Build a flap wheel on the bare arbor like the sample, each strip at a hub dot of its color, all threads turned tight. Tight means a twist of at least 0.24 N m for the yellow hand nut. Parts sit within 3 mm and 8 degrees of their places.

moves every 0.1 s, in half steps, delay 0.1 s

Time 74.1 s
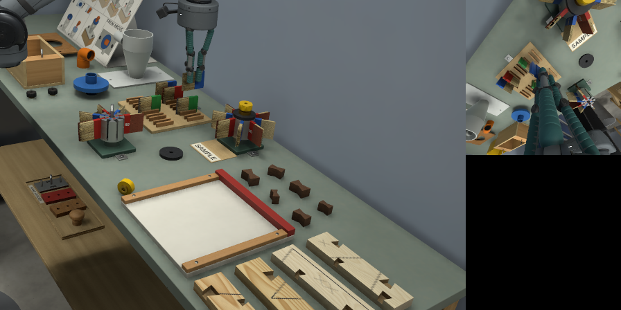C528 R489634606501600500563499422015e433556584

R416468398499464504500
R415484394498464502500
R415494392498464502500
R413500390496462503500
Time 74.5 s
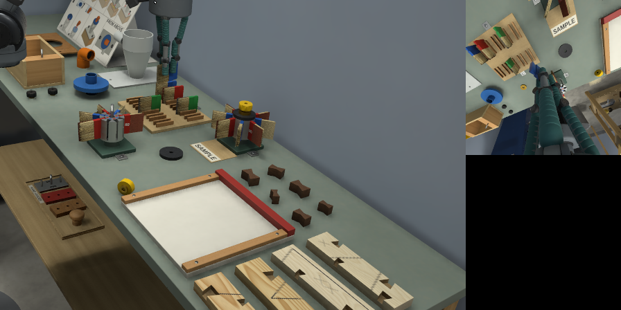C528 R472625585502600501580499440015e415540572

R413502392497462504500
R415506394499462504500
R420526400499464504500
R430550414498468502500
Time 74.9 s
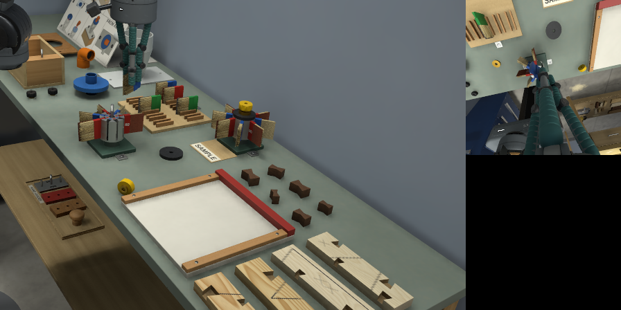C528 R455625562501600501593499464015e397534562

R457560447498476502500
R481558476498484502500
R495536493
hold
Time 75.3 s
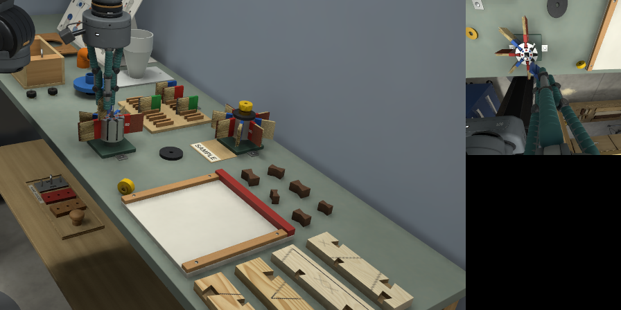C528 R445636550500600501598500482015e394533557

R498500500
hold
hold
R500504500
